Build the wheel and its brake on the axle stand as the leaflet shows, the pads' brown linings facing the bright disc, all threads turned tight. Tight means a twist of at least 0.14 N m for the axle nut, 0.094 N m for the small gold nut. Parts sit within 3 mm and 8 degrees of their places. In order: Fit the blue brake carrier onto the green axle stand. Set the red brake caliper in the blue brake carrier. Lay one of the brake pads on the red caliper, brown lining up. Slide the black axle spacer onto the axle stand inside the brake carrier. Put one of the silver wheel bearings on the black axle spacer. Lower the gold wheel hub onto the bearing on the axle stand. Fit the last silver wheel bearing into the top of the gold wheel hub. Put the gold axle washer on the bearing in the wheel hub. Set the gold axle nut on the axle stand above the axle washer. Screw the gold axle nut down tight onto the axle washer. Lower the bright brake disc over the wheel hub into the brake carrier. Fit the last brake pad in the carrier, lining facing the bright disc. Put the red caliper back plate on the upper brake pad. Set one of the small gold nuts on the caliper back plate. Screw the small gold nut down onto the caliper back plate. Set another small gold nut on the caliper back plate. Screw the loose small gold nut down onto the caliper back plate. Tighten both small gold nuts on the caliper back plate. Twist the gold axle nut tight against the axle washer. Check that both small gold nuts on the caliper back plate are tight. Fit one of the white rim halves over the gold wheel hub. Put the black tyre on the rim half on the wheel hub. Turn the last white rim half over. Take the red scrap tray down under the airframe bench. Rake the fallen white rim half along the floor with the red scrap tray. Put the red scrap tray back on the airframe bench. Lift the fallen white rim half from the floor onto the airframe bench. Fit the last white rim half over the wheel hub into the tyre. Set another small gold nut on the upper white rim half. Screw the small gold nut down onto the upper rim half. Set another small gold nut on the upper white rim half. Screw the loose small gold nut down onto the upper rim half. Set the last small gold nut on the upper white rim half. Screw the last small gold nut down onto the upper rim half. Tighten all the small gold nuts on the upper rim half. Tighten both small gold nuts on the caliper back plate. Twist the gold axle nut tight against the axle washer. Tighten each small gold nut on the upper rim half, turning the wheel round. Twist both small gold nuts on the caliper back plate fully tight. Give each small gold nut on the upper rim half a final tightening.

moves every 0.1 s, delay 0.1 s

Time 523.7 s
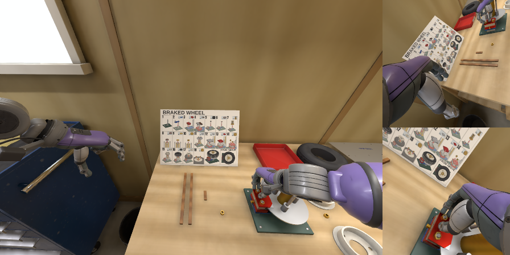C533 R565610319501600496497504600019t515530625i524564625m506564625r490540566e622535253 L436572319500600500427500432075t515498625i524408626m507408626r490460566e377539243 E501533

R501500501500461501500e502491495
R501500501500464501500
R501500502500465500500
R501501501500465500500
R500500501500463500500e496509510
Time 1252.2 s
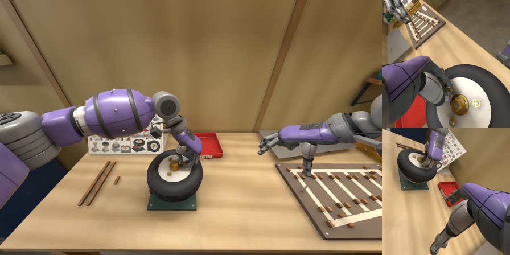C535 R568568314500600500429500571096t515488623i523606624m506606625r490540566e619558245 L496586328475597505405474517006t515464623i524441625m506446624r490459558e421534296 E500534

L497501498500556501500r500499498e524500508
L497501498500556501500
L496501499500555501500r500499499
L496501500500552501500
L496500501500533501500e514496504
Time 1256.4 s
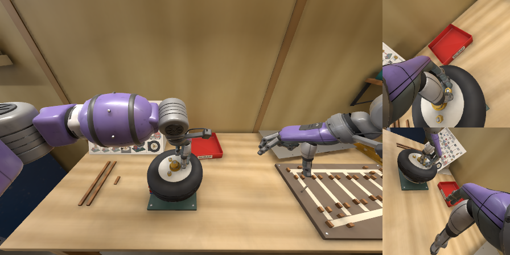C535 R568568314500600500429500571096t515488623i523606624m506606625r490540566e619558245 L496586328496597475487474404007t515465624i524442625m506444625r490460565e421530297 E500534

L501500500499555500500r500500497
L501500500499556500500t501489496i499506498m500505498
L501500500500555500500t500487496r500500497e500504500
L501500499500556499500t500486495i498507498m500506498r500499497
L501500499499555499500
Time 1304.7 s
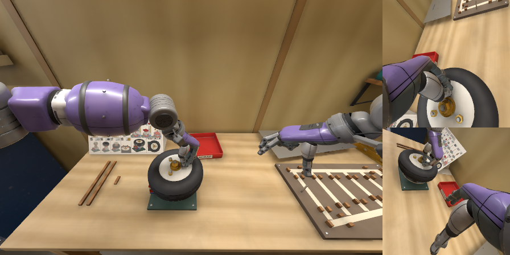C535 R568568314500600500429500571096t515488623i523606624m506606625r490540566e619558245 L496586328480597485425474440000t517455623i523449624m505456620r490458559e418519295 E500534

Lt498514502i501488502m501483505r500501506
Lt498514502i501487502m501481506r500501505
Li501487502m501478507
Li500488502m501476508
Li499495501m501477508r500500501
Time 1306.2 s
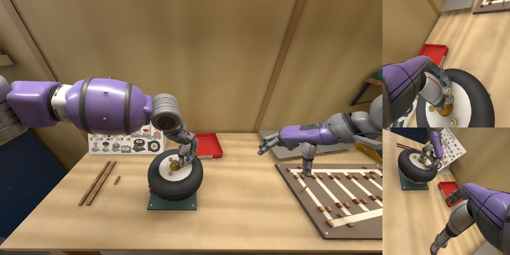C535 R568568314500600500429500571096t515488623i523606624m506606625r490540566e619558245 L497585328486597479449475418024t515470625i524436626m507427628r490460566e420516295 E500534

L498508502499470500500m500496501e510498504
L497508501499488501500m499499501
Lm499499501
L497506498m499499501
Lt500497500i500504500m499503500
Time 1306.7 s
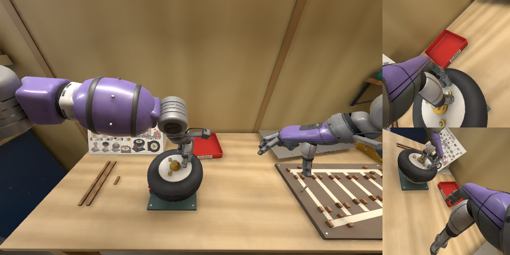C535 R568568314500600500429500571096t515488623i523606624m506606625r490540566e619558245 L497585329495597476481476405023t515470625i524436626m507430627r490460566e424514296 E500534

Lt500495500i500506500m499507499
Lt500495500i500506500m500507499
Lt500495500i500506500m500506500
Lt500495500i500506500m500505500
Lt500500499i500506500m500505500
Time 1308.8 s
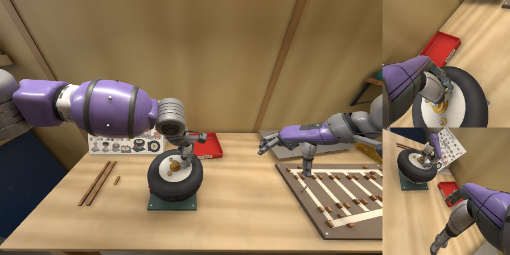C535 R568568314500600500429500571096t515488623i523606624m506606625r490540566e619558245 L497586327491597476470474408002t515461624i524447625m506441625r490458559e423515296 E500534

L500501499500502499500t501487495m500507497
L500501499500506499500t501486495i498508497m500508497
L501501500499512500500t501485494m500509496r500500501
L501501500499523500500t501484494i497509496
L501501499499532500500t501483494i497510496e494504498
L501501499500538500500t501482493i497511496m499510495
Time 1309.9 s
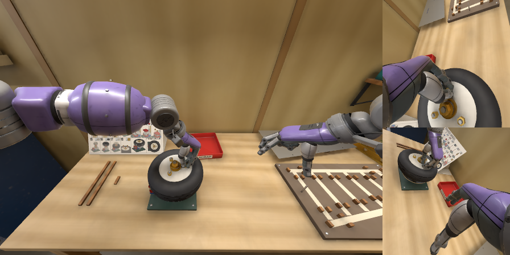C535 R568568314500600500429500571096t515488623i523606624m506606625r490540566e619558245 L496586328478597487420474446000t518460624i525446626m505443625r490458557e419519295 E500534

Lt498482493i496511496m500508496
Lt499494498i499504499m500503499r500501500
Lt500501500i501500500m500499500r500501501
Lt500501500i500499500
Lt500501500i500498500m500497500
Lt500502500i500497500m500497500
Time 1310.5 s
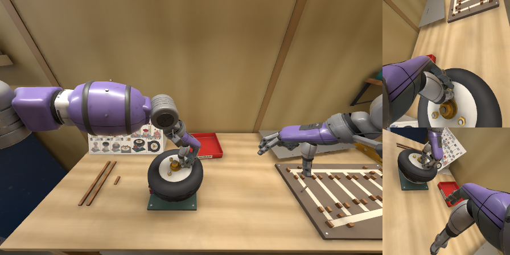C535 R568568314500600500429500571096t515488623i523606624m506606625r490540566e619558245 L497586328478597487420474446004t519463624i526445626m506442625r490458558e419519295 E500534

Lt499505500i500492500m500494500r500500501
Lt497508500i501487500m500494500r500501504
Li499487500m500497500r500501505
Lt498503500i498488500m500498501r500501505
Lt499500500r500501504
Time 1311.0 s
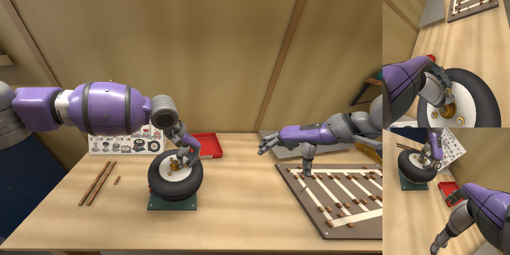C535 R568568314500600500429500571096t515488623i523606624m506606625r490540566e619558245 L497587327478597486420474447019t516471624i524437624m506436625r490459562e419519295 E500534

Li499493501m501498501
Lr500500502
Lt499500500i500495502
Li500496502
L500502501499497500500
L499502503499481500500i501496502
L498502504500466500500i501496502e504489500
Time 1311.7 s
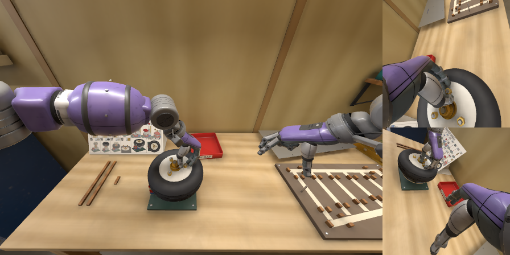C535 R568568314500600500429500571096t515488623i523606624m506606625r490540566e619558245 L497586327479597486420474446020t515470624i522435625m507435625r490460566e419519295 E500534

L498502503501472500500i501496502e503492500
L498503502500487501500i501496502m500499500
Li502496502
Lm500501500
Lt500498500i501501500m500503500
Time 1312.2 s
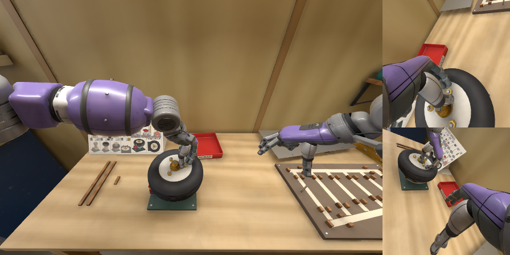C535 R568568314500600500429500571096t515488623i523606624m506606625r490540566e619558245 L497586328485597480443474422020t515470624i524436626m507434626r490460566e420516295 E500534

Lt500496500i500507500m500506500
Lt500496500m500506499
L499503499t500496500i500506500m500506500
Lt500496500i500501500m500505500
L499502499500500500500t500498500m500505500
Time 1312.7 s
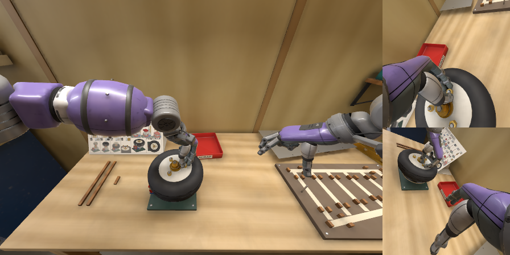C535 R568568314500600500429500571096t515488623i523606624m506606625r490540566e619558245 L496586328484597480443474422009t515466624i524444626m507441625r490460566e420516295 E500534

Lt500501500m499506500
L499502500t500498500i500502500m499501500
Lt501492498i499505499m500501499r500500499
Lt501486496i498507498m500503498r500500497
Lt501484495i498508497m500506497
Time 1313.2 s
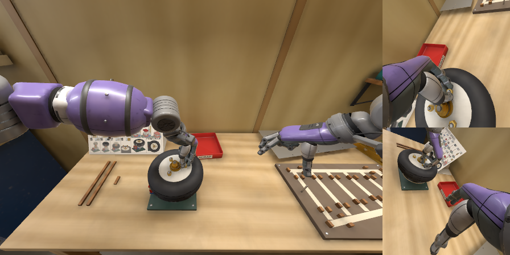C535 R568568314500600500429500571096t515488623i523606624m506606625r490540566e619558245 L496586328485597480443475422005t515465625i524445626m506446625r490460565e420516295 E500534

Lt502486495r500500497
Lr500500497
Lr500500497
Lr500500497
L499502500500501500500t502484494i498509496m499507496r500499497
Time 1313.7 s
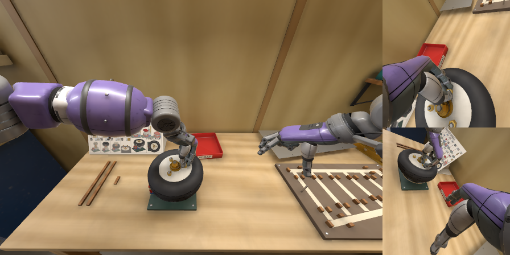C535 R568568314500600500429500571096t515488623i523606624m506606625r490540566e619558245 L496586328485597480443475422003t515464624i524445626m507446625r490460560e420516295 E500534

L500502500500505500500t503476490i497513494m499511494
L500502499499512500500t503475489i496514494m499511493r500499498
L500502499499522500500t503475489m499512493
L500502499500532501500t503475489r500499498
L500502499500538501500e499509501
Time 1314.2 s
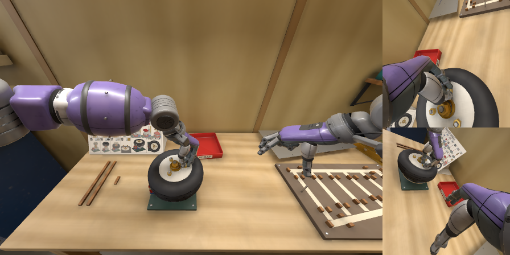C535 R568568314500600500429500571096t515488623i523606624m506606625r490540566e619558245 L496586328480597484427474437002t516462624i523445626m506447625r490458557e419518295 E500534

L500502499499538500500i497515493m500509495r499499499
L500502500499525500500i497517492m500502499
L500502500500511500500t501476489i497518492m500499501
hold
hold
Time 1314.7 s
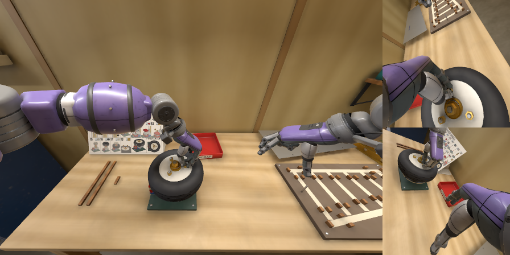C535 R568568314500600500429500571096t515488623i523606624m506606625r490540566e619558245 L496586328475597494407474473000t517461623i523443626m505454621r489457555e420521296 E500534

L499502501500492500500
L499502502500484500500t499476489i497519492e500493499
L499502501500487500500
L500502501
hold
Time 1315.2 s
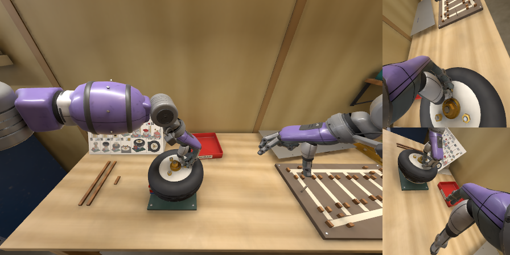C535 R568568314500600500429500571096t515488623i523606624m506606625r490540566e619558245 L496586328477597490412475460000t516460623i527446625m505453622r489457555e419519295 E500534

Lt502477490i494513495m500505497
Lt502478490i494512495
Lt501486494i496507497m500500499r501501502
Lt500500499i497499499m501491502r501501505
Lt499510501i499492500m501485503r500502509
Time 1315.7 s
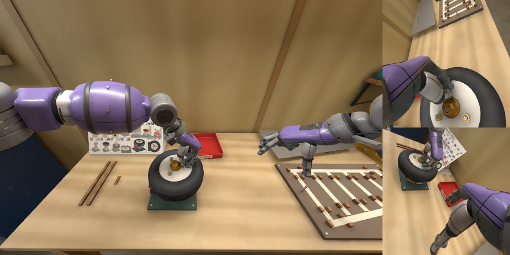C535 R568568314500600500429500571096t515488623i523606624m506606625r490540566e620558245 L496586328477597490412474460000t516460623i526445626m505452621r490458557e419519295 E500534

Lt499511502i498492500m501483505r500502508
Lt499510502i499493500m501484505r500501505
Lt499507501i499492500m500495501
hold
Lt500503500i500494501
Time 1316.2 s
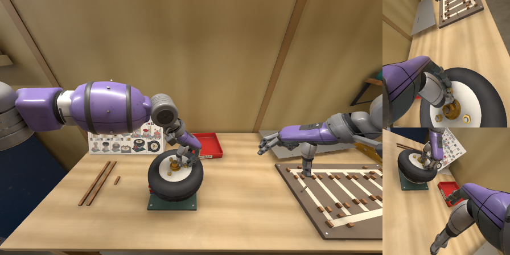C535 R568568314500600500429500571096t515488623i523606624m506606625r490540566e619558245 L496586328477597490412475460019t515471624i523437624m506436625r490460566e419520295 E500534

hold
hold
L499500501499484500500t500501501
L499499501499469500500t500500501i501496502
L498501501500462501500
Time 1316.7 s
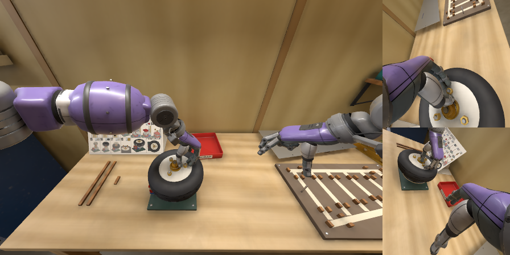C535 R568568314500600500429500571096t515488623i523606624m506606625r490540566e619558245 L496586328478597486419474447022t515472625i523435625m506435625r490460566e419519295 E500534

L499503501501465501500t500498499i501498501m500501500e506490501
L499504501500477500500
L499504501500490500500i500498501
L498503501
hold
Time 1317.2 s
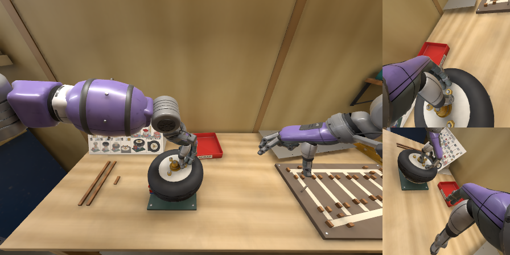C535 R568568314500600500429500571096t515488623i523606624m506606625r490540566e619558245 L497586328486597479446475419019t515470624i524437625m506436625r490460566e420515295 E500534

Lt500499501i500500501m500503500
Lt500497500i500504500m500505500
Lt500496500i500505500m500505500
Lt500495500i500505500m500505500
Lt500496500i500504500m500505500
Lt500498500i500499500m500505500
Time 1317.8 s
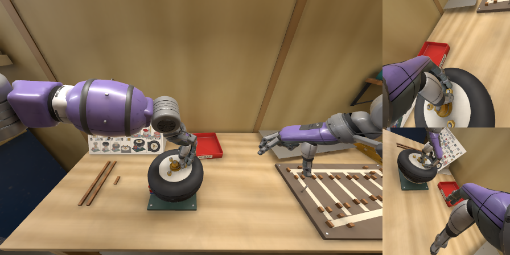C535 R568568314500600500429500571096t515488623i523606624m506606625r490540566e619558245 L496586328486597479447475419010t515467624i523443625m506442626r490460566e420515295 E500534

Lt500501500m500506500
Lt500497499i500501500m500501499
Lt501491498i500505499m500502498r500500499
Lt501486496i499507498m500504497r500500497
Lt501485495i498507497m500505497
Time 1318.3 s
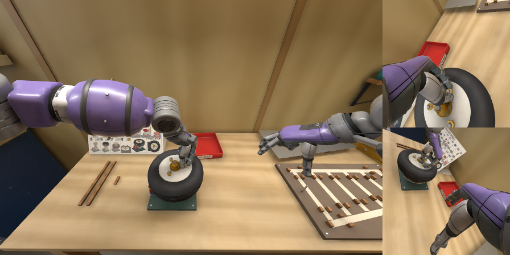C535 R568568314500600500429500571096t515488623i523606624m506606625r490540566e619558245 L496586328486597479447475419006t515465624i524444625m506446625r490460566e420515295 E500534

Li498508497r500500497
Lm499506497r500500497
hold
Lr500500497
L500502500500501500500t502485495i498509497m500507497
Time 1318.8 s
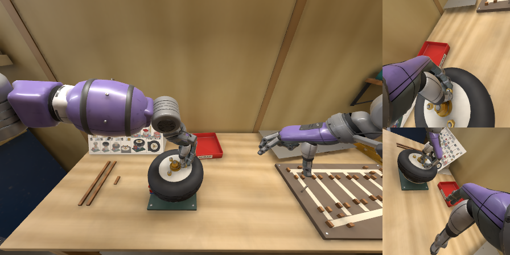C535 R568568314500600500429500571096t515488623i523606624m506606625r490540566e619558245 L496586328486597479447474419003t515463624i524444625m506446625r490460561e420515295 E500534

L500502500500506500500t504477490i497513495m500511494r500499497
L500502500500513500500t504476490
L500502499499523500500i496513494m499511494
L501502499499532500500t502476489i496513495r500499499
L501502499499538500500e499508501
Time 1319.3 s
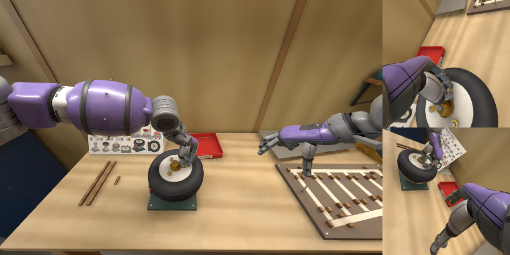C535 R568568314500600500429500571096t515488623i523606624m506606625r490540566e619558245 L496586328482597482433474430002t517463624i524444625m507447625r490459557e420517295 E500534

L501502499500538500500
L500502499500526500500t500476490i497517493m499503499r500499499
Lm500500501
hold
Lt500476489i495518492
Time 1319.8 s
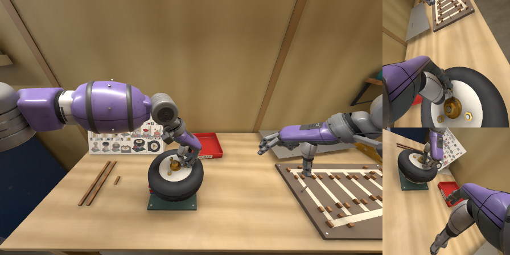C535 R568568314500600500429500571096t515488623i523606624m506606625r490540566e619558245 L496586328475597492408474469000t517460623i525443626m505454621r490457556e420520295 E500534

hold
L500503500500499500500
L500503501500492500500i496520492m500500501
L500503501500486500500
L500503501500489500500t500476489i498519492m500499501
